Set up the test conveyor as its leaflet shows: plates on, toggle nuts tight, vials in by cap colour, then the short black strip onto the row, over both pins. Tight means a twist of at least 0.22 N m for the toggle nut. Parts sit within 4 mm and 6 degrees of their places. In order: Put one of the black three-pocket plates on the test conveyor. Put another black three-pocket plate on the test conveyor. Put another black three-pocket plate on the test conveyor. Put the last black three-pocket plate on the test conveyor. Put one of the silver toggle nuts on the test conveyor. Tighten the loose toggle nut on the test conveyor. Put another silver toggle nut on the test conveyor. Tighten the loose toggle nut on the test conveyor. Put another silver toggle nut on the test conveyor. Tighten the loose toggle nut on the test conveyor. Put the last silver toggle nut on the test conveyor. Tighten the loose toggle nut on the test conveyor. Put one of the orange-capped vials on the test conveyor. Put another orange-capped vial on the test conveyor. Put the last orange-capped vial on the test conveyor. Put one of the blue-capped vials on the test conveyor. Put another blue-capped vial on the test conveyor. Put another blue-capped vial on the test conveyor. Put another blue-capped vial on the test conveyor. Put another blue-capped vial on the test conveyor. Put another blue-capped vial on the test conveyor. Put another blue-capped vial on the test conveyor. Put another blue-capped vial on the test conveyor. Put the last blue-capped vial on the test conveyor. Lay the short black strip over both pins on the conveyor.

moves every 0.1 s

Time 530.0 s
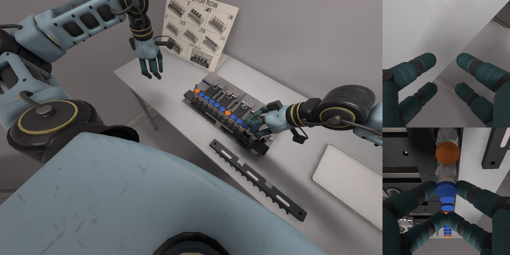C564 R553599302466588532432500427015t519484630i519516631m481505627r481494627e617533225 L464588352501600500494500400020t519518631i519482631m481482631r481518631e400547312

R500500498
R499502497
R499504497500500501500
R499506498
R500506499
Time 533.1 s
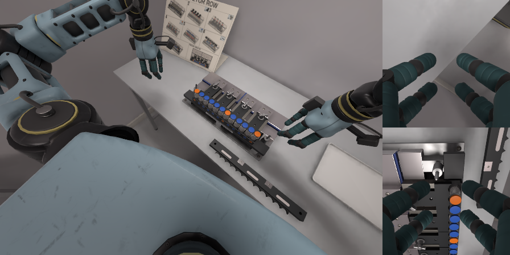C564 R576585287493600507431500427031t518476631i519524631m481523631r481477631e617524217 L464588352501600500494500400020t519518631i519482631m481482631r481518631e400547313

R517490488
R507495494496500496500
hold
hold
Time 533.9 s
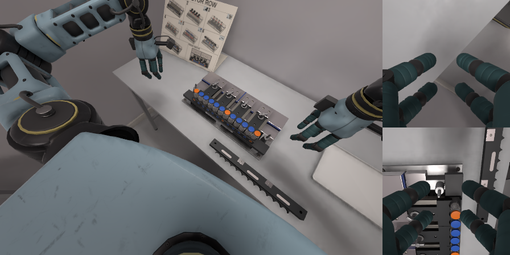C564 R580583284500600500432499427031t518476631i519524631m481523631r481477631e615522216 L464588352500600500494500400020t519518631i519482631m481482631r481518631e398547311

B466525452
B461528445
B463527448
R501501502 B471522458
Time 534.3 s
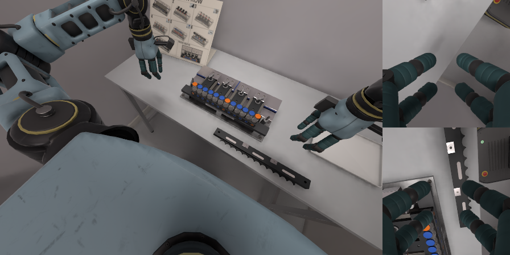C564 R580582284500600501432501427031t518476631i519524631m481523631r481477631e617522218 L464588352501600501494501400020t519518631i519482631m481482631r481518631e400547314

B483513475
hold
hold
hold
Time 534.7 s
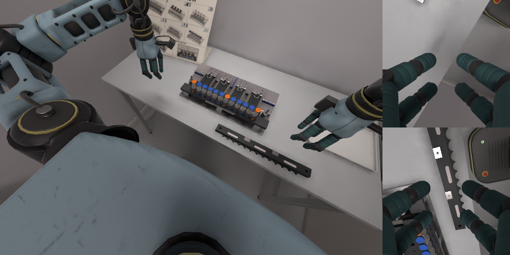C564 R581583284500600500431500427031t518476631i519524631m481523631r481477631e616522216 L464588352500600500494500400020t519518631i519482631m481482631r481518631e400547313

hold
hold
hold
hold
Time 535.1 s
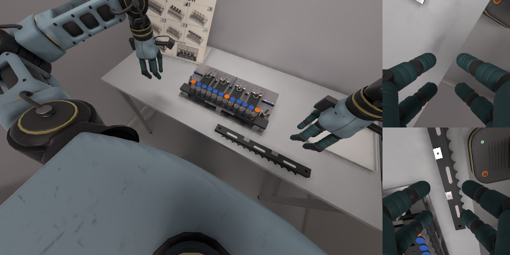C564 R580583284500600500432500427031t518476631i519524631m481523631r481477631e616522217 L464588352501600500494500400020t519518631i519482631m481482631r481518631e400547313

hold
hold
hold
hold
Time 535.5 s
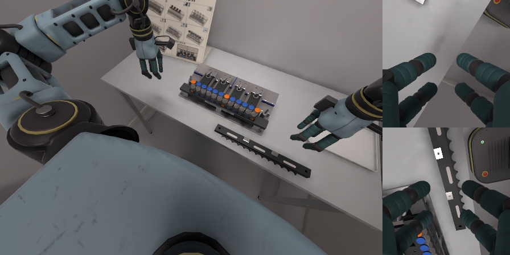C564 R580583284500600500432500427031t518476631i519524631m481523631r481477631e616522217 L464588352500600500494500400020t519518631i519482631m481482631r481518631e400547312

hold
R504505497500489500500t500494500i500506500m500506500r500494500 L512506492500502500500t500506500i500494500m500494500r500506500
R509510494500475500500t500492500i500508500m500509500r500491500 L527513484500505500500t500514500i500486500m500486500r500514500
R515517490500459500500t500493500 L545522473500509500500
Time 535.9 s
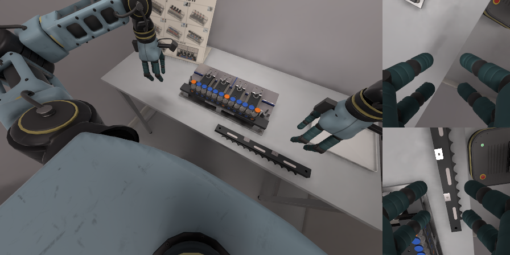C564 R581584284500600500440500420040t518471631i519528631m481528631r481472631e617523216 L468590350500600500491500400032t519524631i519477631m481477631r481523631e401548314

R519521488500448500500 L557528466500511500500
R522524487500442500500i500502500e507518483 L563532462500512500500
R523526486500439500500e506517482 L565534460500513500500
R522526486500437500500e505517482 L566534460500513499500
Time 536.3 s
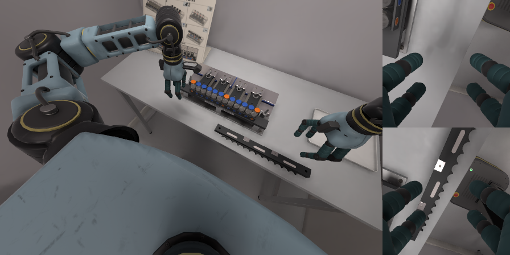C564 R588592280500600500502500400047t518468631i519531631m481532631r481468631e619530210 L488601339499600500478500403048t519532631i519468631m481468631r481532631e414554324

R522526486501436500500e504517481 L566534460500513499500
R522526486501436500500e503516481 L566534460500513499500
R522526486501437499500 L566534460500513499500
R522525486501437499500 L565533460500513499500
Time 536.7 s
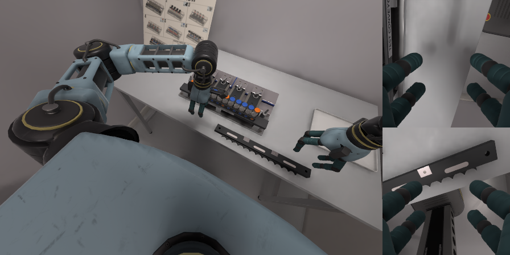C564 R596602275499600500571500430047t518468631i519532631m481532631r481468631e620535203 L511613326499600500463499407048t519532631i519468631m481468631r481532631e435564332

R522525486500437499500 L561532462500512499500
R522525487500436500500 L550527469500510499500
R521526487500436500500e500511486 L536521477501508499500
R521526487500436500500e499507489 L520513487
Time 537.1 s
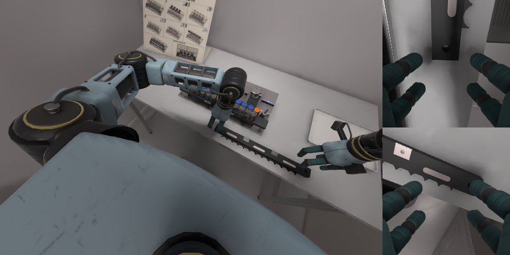C564 R604611271499600500600501498047t518468631i519532631m481532631r481468631e620541198 L529623315498600500452499413048t519532631i519468631m481468631r481532631e455570332

R521525487501437499500
R520524487501439499500
R519523488500442499500
R516520490500452499500 L499499500500500499500
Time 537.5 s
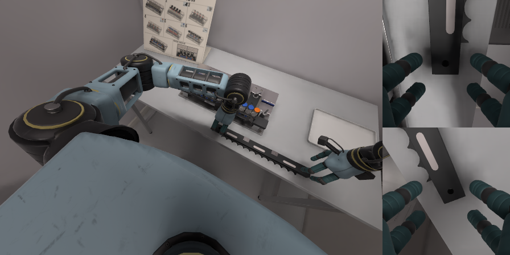C564 R611620267500600500575500566047t518468631i519532631m481532631r481468631e620544194 L532624313499600500450500413048t519532631i519468631m481468631r481532631e458571332

R511515493500465500500
R506509496500480500500
hold
hold
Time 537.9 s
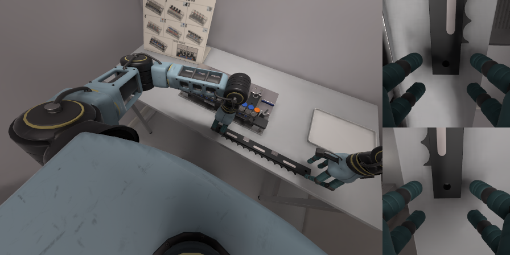C564 R615624265500600500551500586047t518468631i519532631m481532631r481468631e619545193 L532624313500600500450500413048t519532631i519468631m481468631r481532631e457571332

hold
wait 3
R497499500
hold
hold
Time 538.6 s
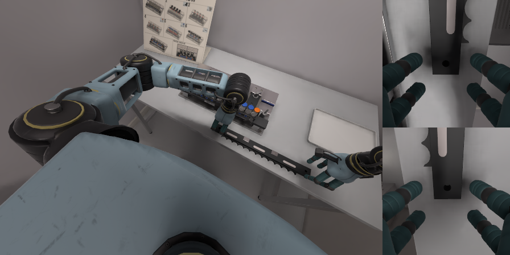C564 R614624265500600500550500586047t518468631i519532631m481532631r481468631e620545193 L532624313500600500450500413048t519532631i519468631m481468631r481532631e457571332

hold
hold
R503506498 L494507503
R506512497 L490513506
R506516497 L489517506
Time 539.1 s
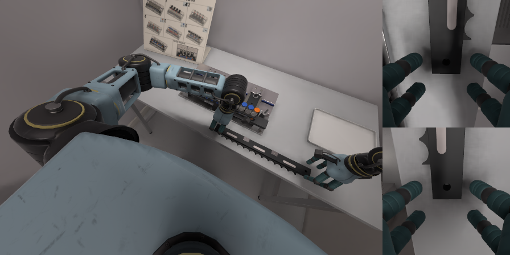C564 R616627265500600500550500586047t518468631i519532631m481532631r481468631e620545193 L530627315500600500450500413048t519532631i519468631m481468631r481532631e456572332

R504515498 L492516504
R501514498 L495515502
R500512499 L497514501
R499508499 L499509500
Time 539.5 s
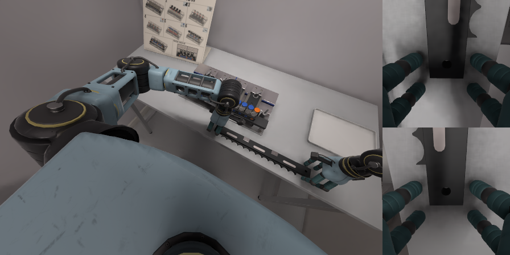C564 R617632264500600500550501586047t518468631i519532631m481532631r481468631e620546194 L529632315500600500450500413048t519532631i519468631m481468631r481532631e454573331

hold
hold
hold
Rt500512500i500488500m500488500r500512500 Lt500488500i500512500m500512500r500488500
Lt500494499i500508499m500508499r500492499
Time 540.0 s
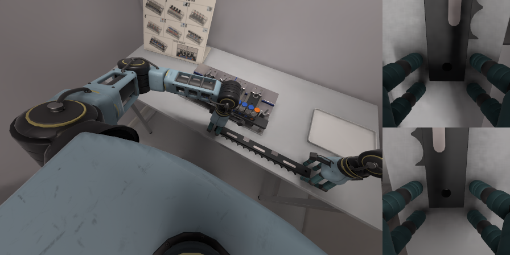C564 R617633264500600500550500586042t518471631i519529631m481530631r481470631e620546194 L529633315500600500450500413043t519529631i519470631m481470631r481530631e454574331

Rt500502499i500496499m500496499r500504499 Lt500496500i500503500m500503500r500497500
Rt500508497i500486495m500487496r500513496 Li500500501m500505500r500495500
Rt500516494i500474490m500477491r500523491
Rt500521492i500468486m500471487r500528487
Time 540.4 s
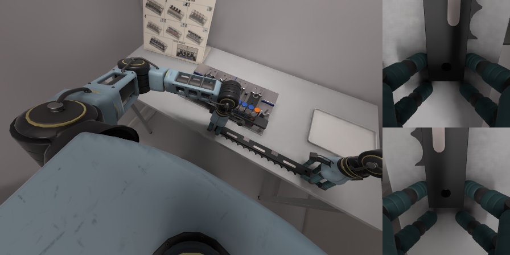C564 R617633264500600500550500586031t518476630i519523631m481514628r481486628e620546194 L529633315500600500450500413035t519526631i519474632m481478631r481522631e454574331

Rm500481491r500519491 Lt500490497i500513496m500511496r500489496
Rt500522492i500467485m500487494r500512494 Lt500482494i500525490m500521491r500479491
Lt500478491i500532485m500527486r500473486
Lm500519490r500481490
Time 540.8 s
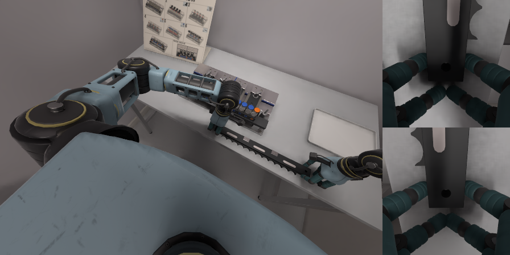C564 R617633264500600500550500586030t518477630i519523631m481505625r481494625e620546194 L529633315500600500450500413030t519523630i519477631m481494625r481506625e454574331

Lt500479493i500531487m500512495r500488495
Rt500521493i500468486m500489494r500512494 Lt500481494i500530488m500510496r500490496
Rt500520493i500469486m500490494r500511495 Li500528488m500509496r500491496
Lt500483495i500526490m500507497r500493497
Rt500519494i500470488m500491496r500509496 Lt500485496i500524492m500505498r500495498
Rt500518494i500471488m500492496r500508496 Lt500487496i500521493m500503499r500497499
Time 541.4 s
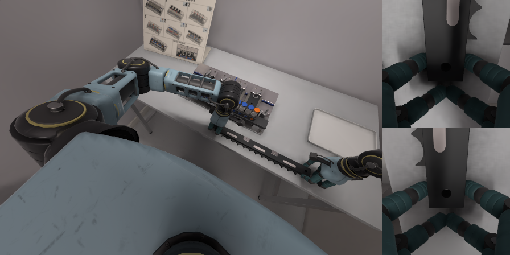C564 R617633264500600500550500586030t518477630i519523631m481505626r481494626e620546194 L529633315500600500450500413030t519522631i519476631m481494626r481506626e454574331

R499492499t500517495i500473490m500493497r500507497 L498493500t500488497i500518494m500501500r500499500
R499481500t500516495m500494497r500506497 L498481500t500490497i500516495m500499500r500502500
R499465500i500474490m500495497 L499465500t500491498i500515496m500497501r500503501
R499451499t500515496i500475491m500496498r500504498 L499450499i500514496m500497501r500503501
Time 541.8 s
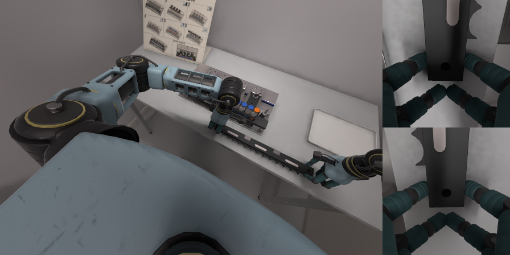C564 R616627264500600500550500586030t518477630i519523631m481506626r481494626e619546192 L529627315500600500450500413031t519523631i519476631m481492627r481508627e454572332

R498441500t500514496i500477491m500497498 L498442500t500492498i500513496m500497501
R497435502i500477492m500497499r500502499 L497436502r500502501
R492440511t500513496i500478492m500498499 L492441511
R484451525i500479493r500501500 L484452525t500491498i500515496
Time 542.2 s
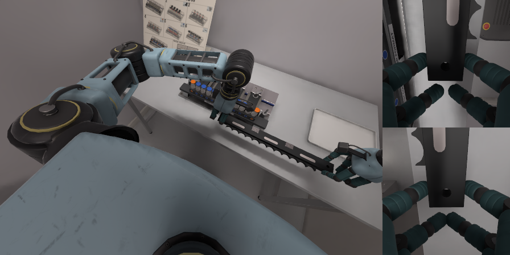C564 R616607266500600501551499586030t518477631i519523631m481506626r481493626e618543189 L528607317500600501450501413031t519523631i519476631m481490628r481510628e454563334

R475467539t500512497m500499499 L475468540m500501500r500499500
R469482549r500501500 L470482550t500491497
R467492554i500480494e501481561 L467492555
R466497555e496482564 L466497556i500513496m500499500r500501500
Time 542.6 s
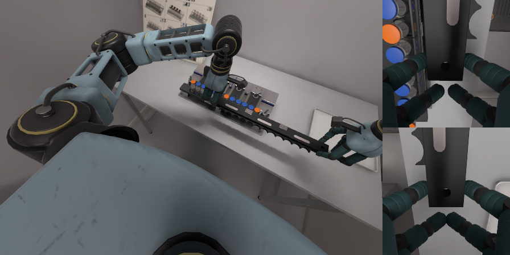C564 R607599280500600499550501586030t519477631i519523631m481507626r481493626e620537205 L519599332500600500450500413031t519523631i519476631m481491628r481510628e444559335

R466498555i500481494m500499500r500500499 L466499555500501500500t500492498
R466499554t500511497i500481494m500501500r500499500 L466499555
R466499555i500482494 L466499555t500491497i500516495m500501499r500499499
R466499555t500510497 L466499555t500489497i500518495m500503499r500497499
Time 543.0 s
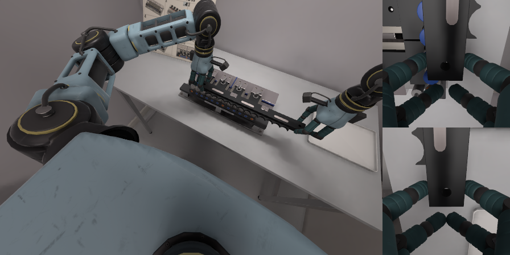C564 R596598300500600499550501586031t519477631i519524631m481508626r481492626e617533227 L508599351500600499449500414031t519523631i519476631m481490628r481510628e434557333

R467499553t500511497i500481494 L467499554i500519494m500504499r500496499
R468499550t500512497i500480493m500498500r500501500 L469499551t500488497i500520494m500504499r500496499
R474503541t500512496r500502499 L475501541t500489497i500518494m500502499r500498499
R482508528 L483507527t500490497i500516495m500499500r500501500
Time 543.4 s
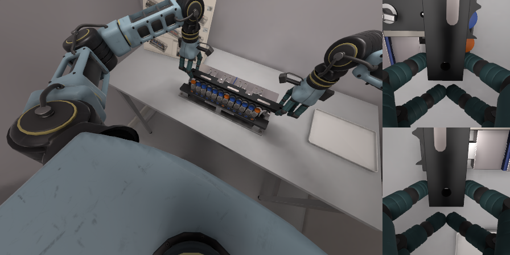C564 R585599317500600499550501586030t519477631i519524631m481507626r481492626e608533245 L498599369500600499449499414031t519523631i519476631m481493627r481507627e431556332

R491510514t500512497r500501500 L491508514t500491498i500514496m500497501r500503501
L496506504t500492498i500513496m500496501r500504501
Rt500511497i500481494m500501500r500500501 Lm500497501
R500500498501501500500t500510497i500482494r500499500 L500499498
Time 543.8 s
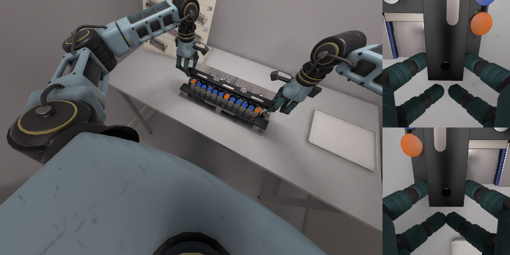C564 R582601321500600499550501586031t519477631i519524631m481507627r481492627e605535248 L495602373500600500449500414031t519523631i519476631m481490627r481511628e431556332

Ri500484495m500503501r500498501 Lt500490497i500516495m500502499r500498499
Rt500509498i501485495m500503501r500497501 Lt500489497i500518495m500504499r500496499
R500499499
Ri501484495m500501500r500499500 Li500518494
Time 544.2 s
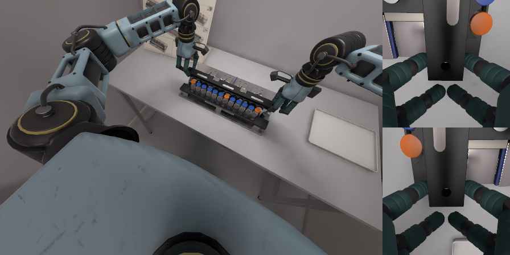C564 R582601321500600500551500586031t519477631i519524631m481510627r481490628e606535248 L495602373500600500449500414031t519523631i519476631m481492627r481508627e431556332

Rt500510497i501483494m500499499r500501499 Li501516495m500500501r500499500
Ri501483494m500498499r500502499 L501498497t500491498i501514496m500498501r500502501
Rt500511497i501482494r500502499 Lt500492498i501513496m500496501r500504501
Rt500512496i501481493m500497499r500503499 Lt500493498i501511497m500495501r500505502
Ri501481493 L501498498i501510497r500505501
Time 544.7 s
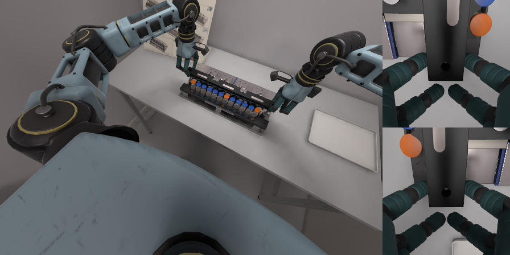C564 R582601321500600500551500586031t519477631i519524631m481508626r481492627e605535248 L495602373500600500449500414031t519523631i519476631m481489628r481511628e431556332

Ri501481494 Li501511497m500498501r500502501
Rt500511497i501481494 Lt500491497i501515495m500503499r500497499
Ri501481494m500500501r500499500 Lt500489497i501519494m500506498r500493498
R500500499 L501499499i501519494
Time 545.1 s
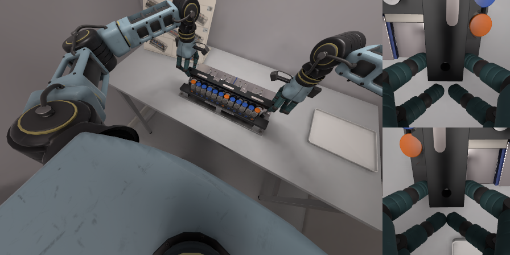C564 R582601321500600500551500586030t519477631i519524631m481508627r481492626e606535248 L495602373500600500449500414031t519523631i519476631m481491627r481509627e431556332

R501501500i501482494 L501500499i501518495
R501503500 L501502499t500490497i501516495m500499500r500501500
R500504500 L501503499t500492498i501514496m500497501r500503501
R500505499t500510498i501483495m500501500r500499501 L501504499t500493498i501512496m500496501r500504501
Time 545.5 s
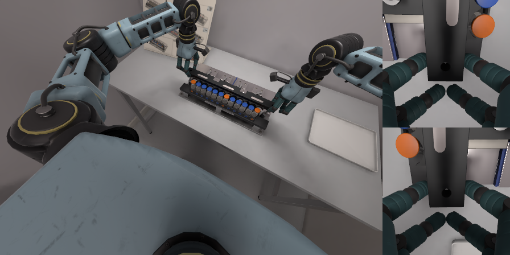C564 R583603322500600500551500586031t519477631i519524631m481508627r481492626e605536249 L496603373500600500449500414031t519523631i519476631m481491627r481509628e431556332

R499505498i501483495 L500505498i501512497r500504501
R499505498i501483495 L500505497i501512497
R499505498t500509497i501484495m500502500r500499500 L500505497t500490497i501516495m500502499r500498499
R500506498t500508498i501486496m500503501r500498501 L500505498t500489497i501519494m500505498r500495498
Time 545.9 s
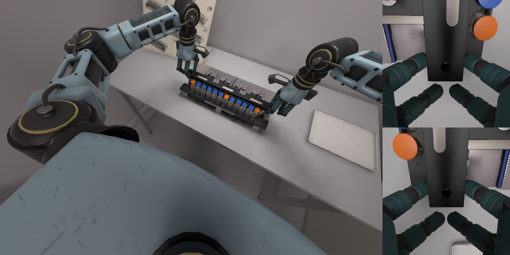C564 R583605321500600500551500586031t519477631i519524631m481509627r481490627e605537249 L496605373500600500449500414031t518523631i519476631m481490627r481511628e431557332

R500506498t500507498i501487496m500504501r500497501 L500506498t500488497i501520494m500506498r500494498
R500506498t500508498i501485496m500502501r500498501 L500506498i501519494
R499505499t500509497i501484495m500499499r500501499 L500506498t500489497i501518495m500501500r500499500
R500506498t500511497i501482494m500497499r500503499e498501503 L500505498t500490497i501515495m500498501r500502501
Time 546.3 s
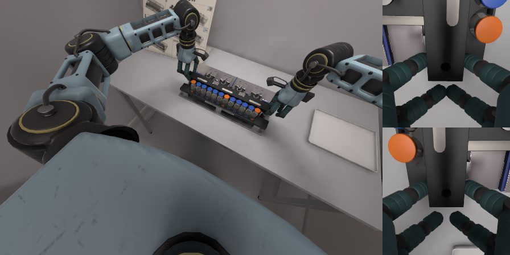C564 R583608321500600500551500586031t518477631i519524631m481511628r481489628e606538249 L496608373500600500449500414031t518523631i519476631m481493627r481507627e431558332

R500505499i501482494m500496499 L500505498t500492498i501513497m500496502r500504502
R500505499t500511497i501481494m500496499r500504499 L500505498t500493498i501511497m500495502r500505502
R500505498i501481494m500498499r500502499 L500505498t500494498i501510497m500495501r500505501
R500506498i501482494m500501500r500500499 L501505498i501510497m500496501r500504501
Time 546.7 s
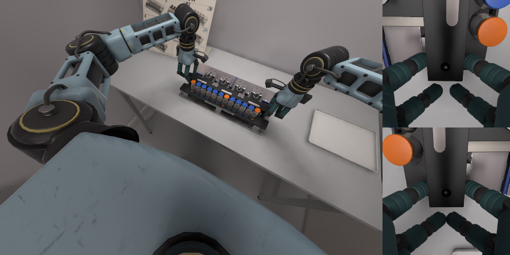C564 R583610321500600500551500586031t518477631i519524631m481507627r481492627e605538249 L495610373500600500449500414031t518523631i519475631m481488628r481512629e431559331

R500506498t500509498i501484495m500502501r500498501 L501505498t500493498i501512497m500499500r500501500
R500506499i501485495m500503501r500497501 L500505498t500490497i501517495m500505498r500495498
R500505499i501485495 L500505498t500487496i501521493m500510496r500490496
R500503498i501485495 Li501522493
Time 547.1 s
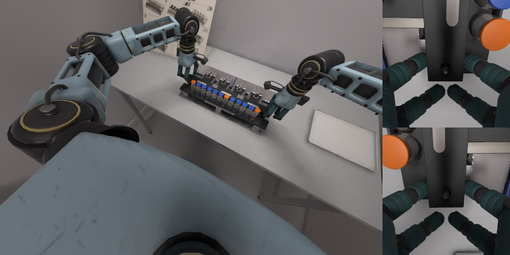C564 R583612321500600500551500586031t518477631i519524631m481510628r481490627e605539250 L495612373500600500449500414030t518523631i519476631m481493626r481507627e431559331

Ri501485495 Li501520493m500505498r500495498
Rt500510497i501483494m500498499r500502499 Lt500489497i501518494m500501500r500499500
Ri501482494 Lt500490498i500516495m500499501r500501501
Ri501482494 Lt500491498i500515496m500498501r500502501
R500499499t500510497i501481494m500498499 Li500514496m500497501r500503501
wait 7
Ri501482494r500501500 Lt500492498i500513496
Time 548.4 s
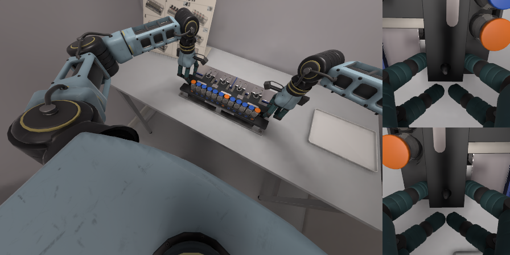C564 R583612322500600500551500586031t518477631i519524631m481508626r481492627e605539250 L495612373500600500449500414031t518523631i519476631m481490627r481510628e431560331

Rt500505499i500491498 L501501499t500496499i500506498
Rt500499500i500501500r500499500 Lt500501500i500499500
Rt500498500i500502500m500503500r500497500 Lt500502500i500498500m500497500r500503500
Rt500496500i500504500m500505501r500495501 Lt500504500i500496500m500495500r500505500
Rt500491500i500508500m500516503r500485503 L500499499t500509500i500491500m500485502r500515502
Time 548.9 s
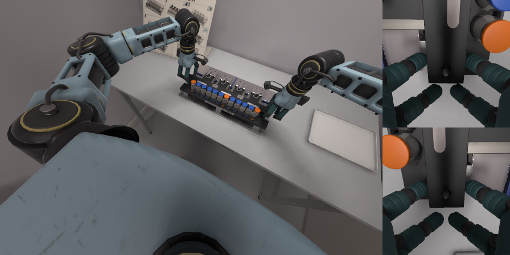C564 R583612322500600500551500586038t518473631i519527631m481511627r481488627e605539250 L496613373500600500449500414038t518527631i519472631m481487628r481514628e431560331

Ri500506500m500517504r500483504 Lt500509500i500494500m500484503r500516503
Rt500497500i500503500m500516503r500485503 Lt500503500i500498500m500486503r500514503
Rm500510502r500490502 Lm500491502
Rm500506501 Lr500505501
